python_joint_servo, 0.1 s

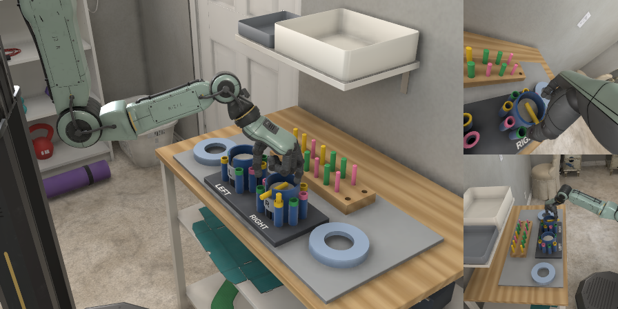R joints 2 -5 110 -17 -73 28, 538 -55 156, 0 0 -100, 87 -50 0, 54, tips 19 6 149, 19 106 150, 8 53 90, -13 48 79. Torso joints 775. Base. Camera 259 -1115 857, 13 85 -51, 98 -17 -4
arm.servo_j([0.032, -0.086, 1.926, -0.301, -1.267, 0.497])
arm.gripper.move(0.054)
arm.move_thumb(0.019, 0.006, 0.149)
arm.move_index(0.019, 0.106, 0.150)
arm.move_middle(0.008, 0.053, 0.090)
arm.move_ring(-0.013, 0.048, 0.079)
torso.move(0.775)
base.move(0.000, 0.000, 0.000)

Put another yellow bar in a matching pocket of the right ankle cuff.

arm.servo_j([0.088, -0.099, 1.942, -0.180, -1.222, 0.294])
arm.gripper.move(0.067)
arm.move_thumb(0.019, -0.003, 0.149)
arm.move_index(0.019, 0.114, 0.150)
arm.move_ring(-0.013, 0.048, 0.080)
